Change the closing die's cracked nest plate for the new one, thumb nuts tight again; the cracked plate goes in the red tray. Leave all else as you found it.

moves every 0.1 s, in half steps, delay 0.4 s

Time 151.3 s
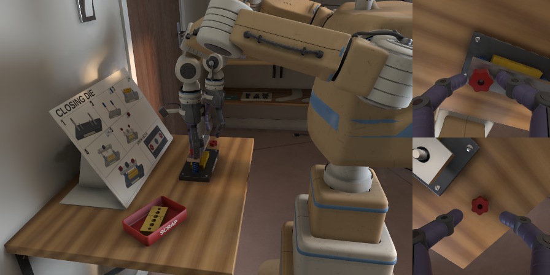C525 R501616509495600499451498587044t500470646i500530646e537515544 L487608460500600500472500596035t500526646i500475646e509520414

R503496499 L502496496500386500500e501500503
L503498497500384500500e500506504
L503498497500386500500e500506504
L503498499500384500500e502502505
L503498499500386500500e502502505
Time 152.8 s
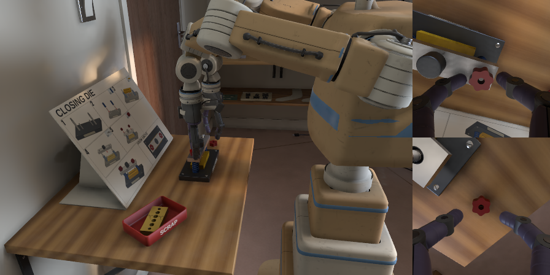C525 R501617509500600500451500587044t500470646i500530646e535517541 L487608460500600500535500406036t500526646i500475646e509521414

hold
L504496500
Lt500495500i500505500
Lt500497499i500504499
Lt500487496i500519494
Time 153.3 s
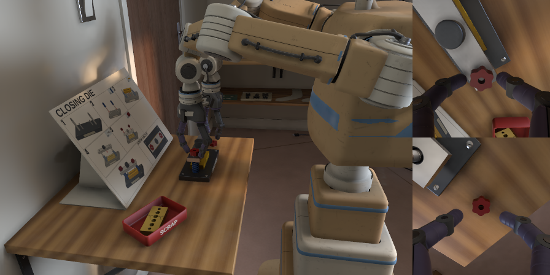C525 R500617509500600500451500587044t500470646i500530646e535517541 L487608460500600500577500436036t500526646i500475646e509523413

Lt500496500i500504500
Lt500499500i500502500
Lt500487496i500519493
Lt500475489i500535482
Lt500471485i500541475
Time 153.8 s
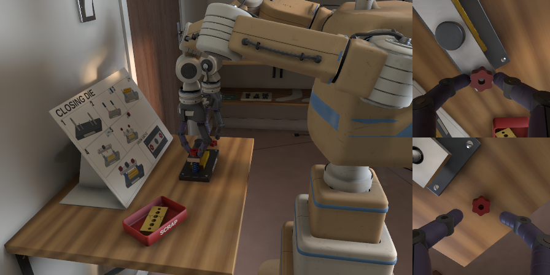C525 R500617509500600500451500587044t500470646i500530646e535517541 L487608460500600500576500435025t500522645i500480645e509523413

R503498499 L503498497500508500500i500540476
R503502499 L503498499500548500500t500470485i500541475e505488504
R503506499 L501496498500594500500t500471486
R503514499 L503496499500616500500
R503520499 L503498499502624501500
R503522499 L503498499502622501500e511476509
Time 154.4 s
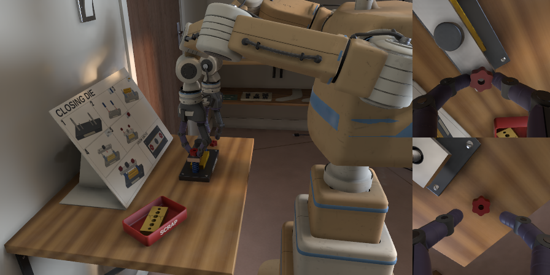C525 R501617509500600500451500587044t500470646i500530646e535517541 L487608460501600500572500431022t500520645i500481645e509523413

R503524499 L503498499500624500500
R503520499 L503498499500622500500e507492509
R503514499 L503498499500620500500e501502503
R503508499 L503496499500620500500e500504504
R502504501 L503496499500624500500e500504504
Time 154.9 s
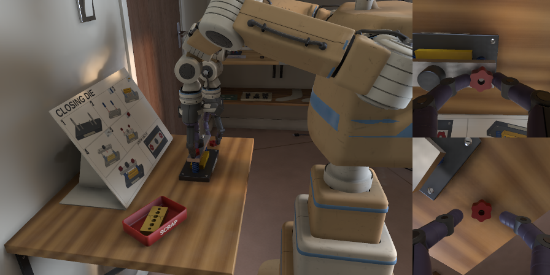C525 R501623509500600500451500587044t500470646i500530646e534521541 L487608460500600500465500406022t500520645i500481645e512515415

L503498499500622500500e501502503
L503498499500622500500e501504503
L503496497500624500500e499506502
L503498497500622500500e499504502
L503498497500624500500e501500503
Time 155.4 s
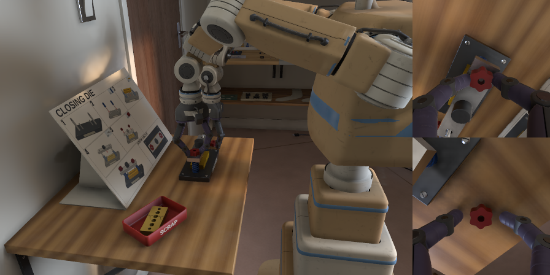C525 R501626509500600500451500587044t500470646i500530646e533523540 L487608460500600500401500489022t500520645i500481645e512514415

L503496497500622500500e501502503
L503498497500622500500e499504502
L503498497500622500500e499504502
L503498497500624500500e499504502
L503498497501624498500e499506502
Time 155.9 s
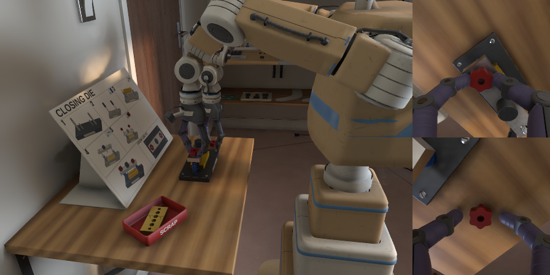C525 R501626509500600500451500587044t500470646i500530646e533523541 L487608460500600500437500578022t500520645i500481645e512514415

L502498496501624498500e499504502
L502498496500620500500e499504502
L502498496500606500500
L502498496500592500500
L503496497500572500500
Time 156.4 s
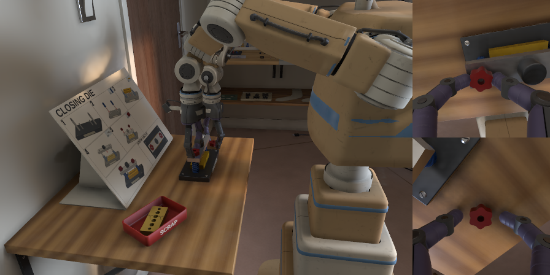C525 R501626509500600500451500587044t500470646i500530646e533523540 L487608460500600500551500586022t500520645i500481645e512514415

L501498498502554501500
L498496504502536501500
L500496504502526501500
hold
R503498499
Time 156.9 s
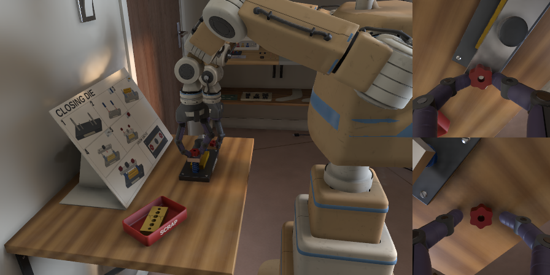C525 R501626509500600500451500587044t500470646i500530646e533523540 L487609459500600499596500529022t500519645i500481645e513512416

L501496503500502500500
hold
hold
hold
hold
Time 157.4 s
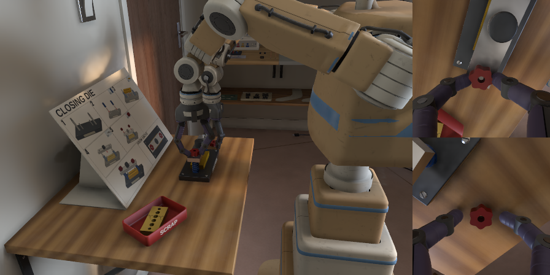C525 R501626509500600500451500587044t500470646i500530646e533523540 L487608459500600499598500518022t500520645i500481645e514511416

R502498501
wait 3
Rt500512500i500488500 Lt500484494i500523491
Lt500499500i500501500
Rt500512500i500488500 Lt500502500i500498500
Rt500503500i500499500 L502498501t500504500i500496500
Rt500504498i500495498 Lt500508500i500492500
Rt500507497i500490496 L503498499t500509500i500490500
Ri500489496 Lt500506500i500493500
